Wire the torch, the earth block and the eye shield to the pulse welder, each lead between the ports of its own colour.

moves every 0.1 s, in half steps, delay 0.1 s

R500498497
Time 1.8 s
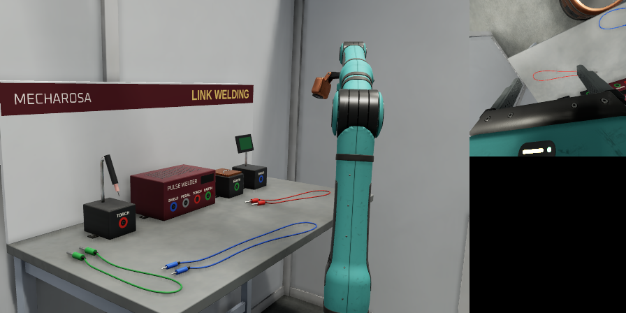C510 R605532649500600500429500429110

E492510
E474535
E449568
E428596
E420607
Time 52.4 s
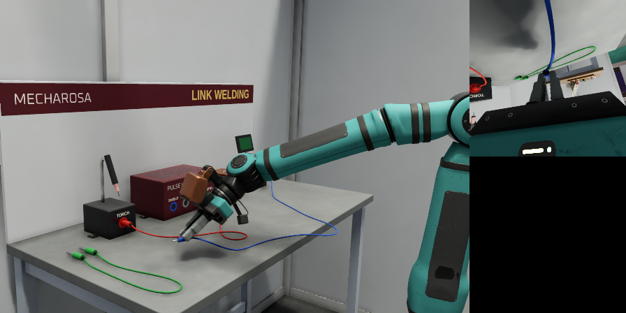C510 R473596515433563462549499413010

R498496614502548501500
R499498615500550500500
R498500616502550501500
R499500615502550501500
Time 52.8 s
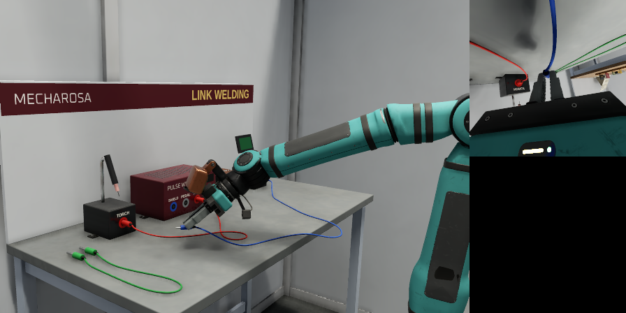C510 R472595535425563483522499402010

R501500616502548500500
R502500615502548500500
R502500616502548500500
R502500616502548500500
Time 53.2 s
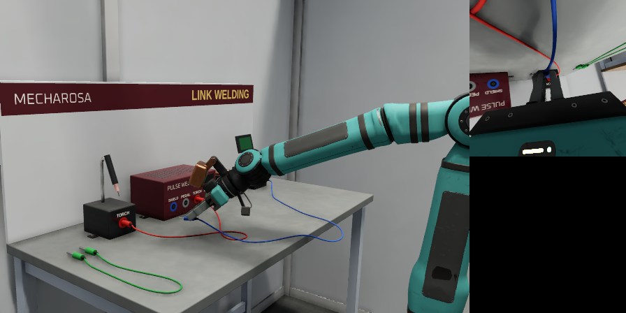C510 R472595555423563505493500400010

R502500616502550500500
R500500616502550500500
R496502614502548500500
R483510607500544500500
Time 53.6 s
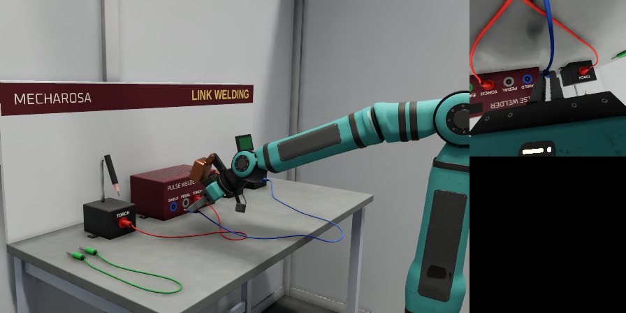C510 R471596575428564527465500406010

R468518596500538500500
R458524572502530499500
R456522553503520501500
R472514527
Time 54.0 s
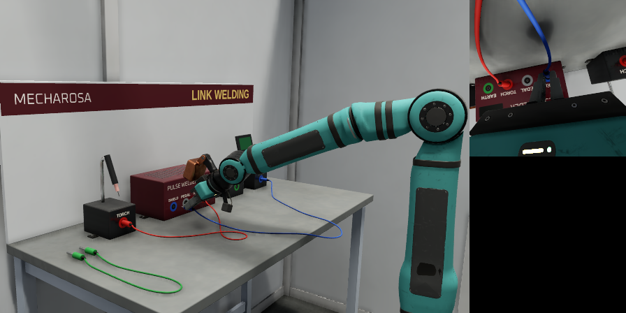C510 R466600591436564542445500416010

R488504511501504502500
hold
R502498499
hold
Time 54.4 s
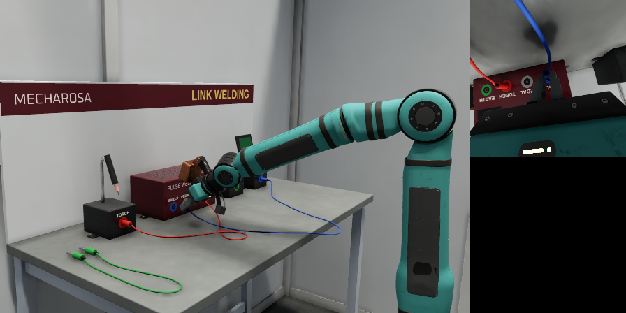C510 R463601593437563544443500418010

hold
hold
R493498507500502500500
R483498514
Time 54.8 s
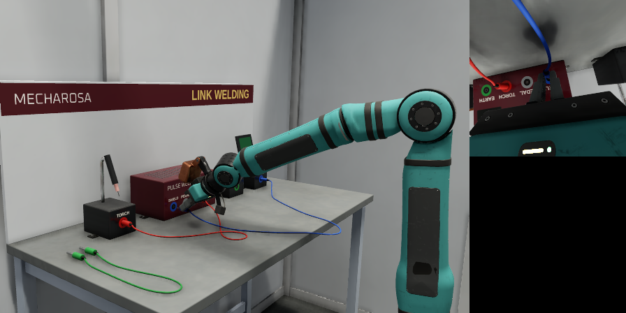C510 R463601593437564544443500418010

R480500517
R485498513
R490496510
R491496509
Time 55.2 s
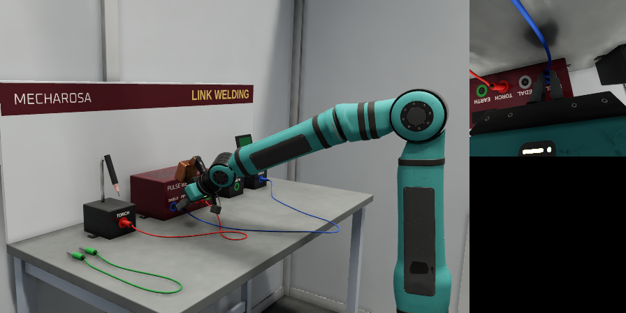C510 R460601596437564545442500418010

R490498507
R490498507
R489498508501500502500
R485498510
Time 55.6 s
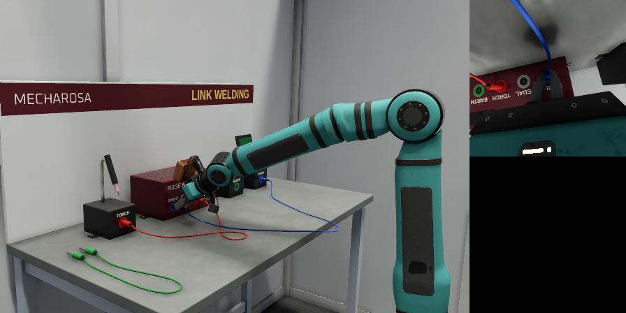C510 R458601597437564545442500418011

R485500510
R482500513
R484500512502500503500
R488500511
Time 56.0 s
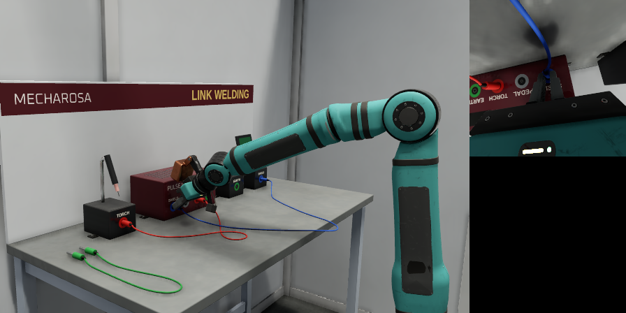C510 R456601598438564545442500418011

hold
hold
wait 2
R497498502501500502500
R503496498500500500500
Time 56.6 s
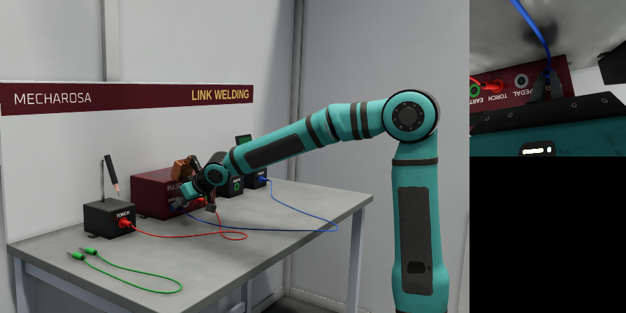C510 R456601599437564545442500418011

R505496497
hold
hold
R503496498500500500519
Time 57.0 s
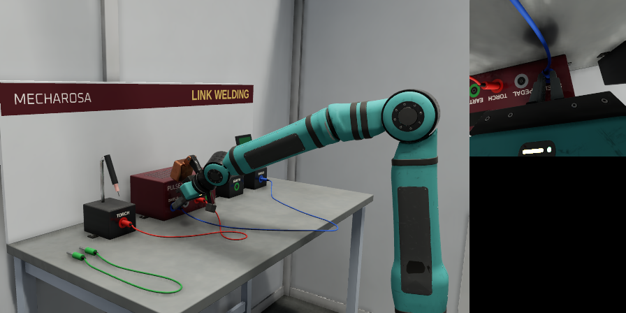C510 R456601599437564545442500418011

hold
hold
hold
R503496498
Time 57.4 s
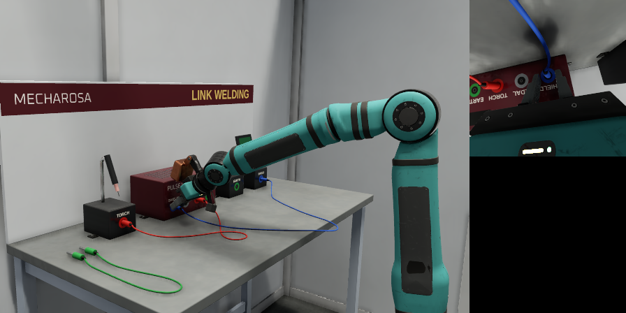C510 R456601598437564545442500418030

R514484492
R523470481
R531456464
R525452443
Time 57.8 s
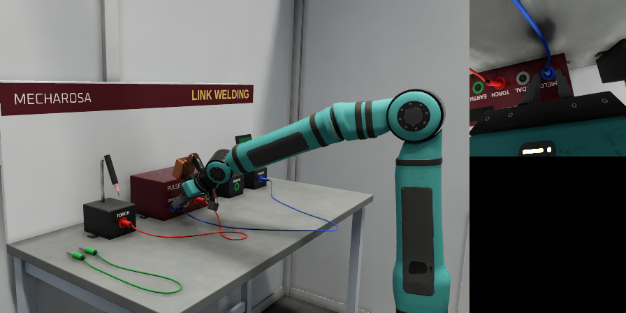C510 R459598596437564545442500418030

R503464417500498500500
R476480397
R455496385
R447502383
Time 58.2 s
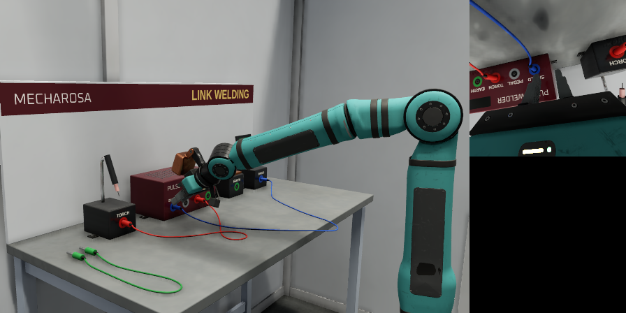C510 R458593582437564544443501418030

R447502383498498501500
R447502383
R446502381
R447504381500498500500
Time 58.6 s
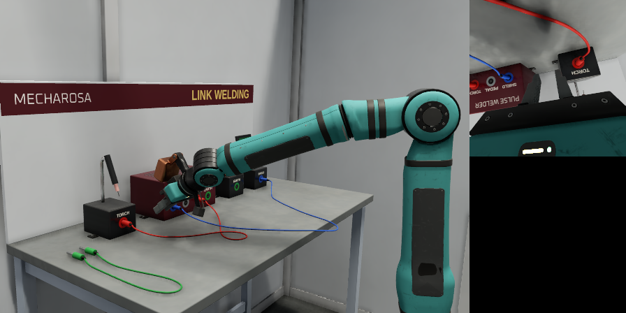C510 R448594561437564544443500418030

R448504383
R448502383500496500500
R448502383
R449502382
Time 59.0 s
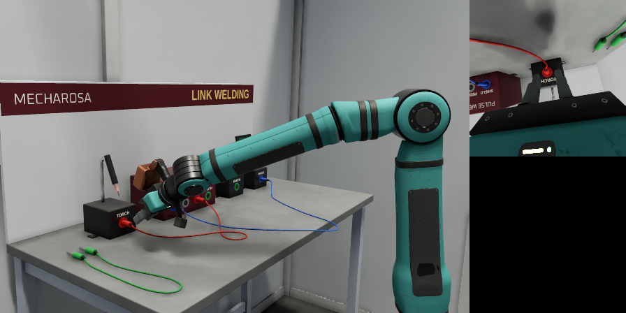C510 R439595541437564544444501417030

R448504383
R442506389498498501500
R430514417
R416522453
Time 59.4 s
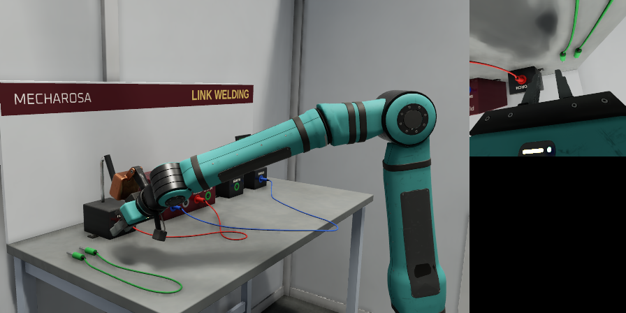C510 R429596520436564543445501417030

R413528495500498500500
R428526521
R457516526
hold
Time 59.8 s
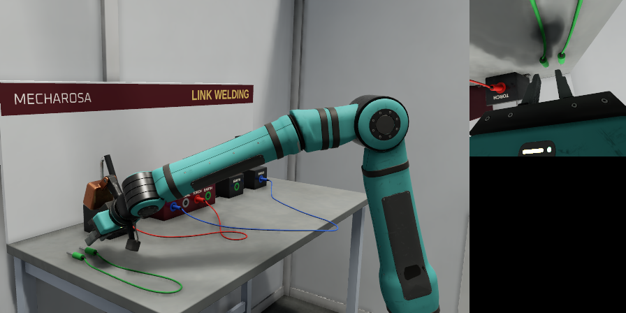C510 R414601519436564542445501416030

hold
hold
R502496499
R500500500501498502496
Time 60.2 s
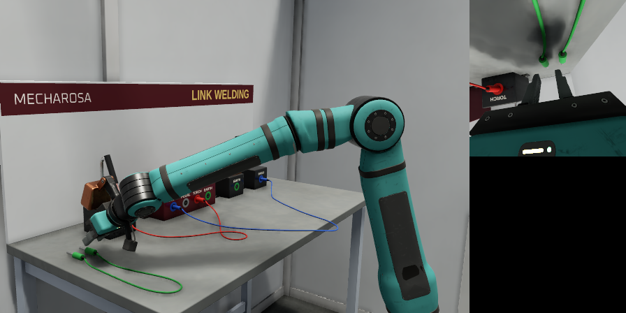C510 R413602520436564542445500416030

R499512506501496502500
R495528510501494502500
R495536510
R495534508
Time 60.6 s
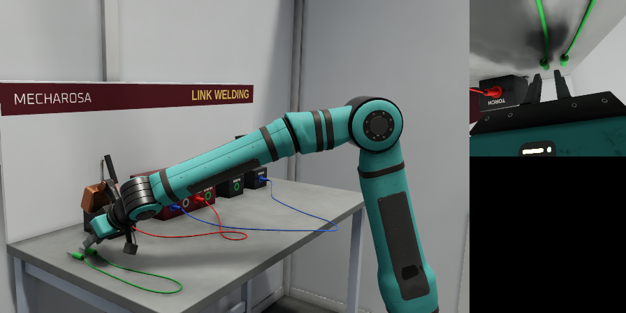C510 R412605521434563541447501415026

R499522503498498501500
R501512502
R503504501
hold
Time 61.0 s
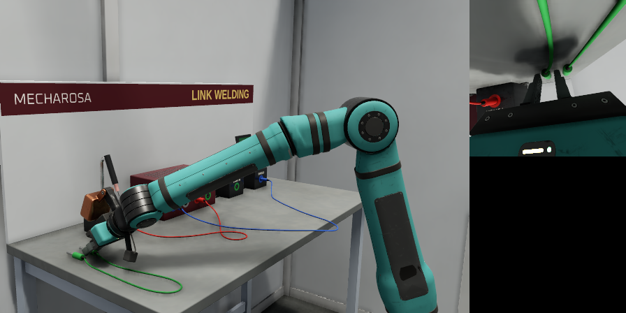C510 R411609522434563540448500414026

hold
R503498501500500500474
hold
hold
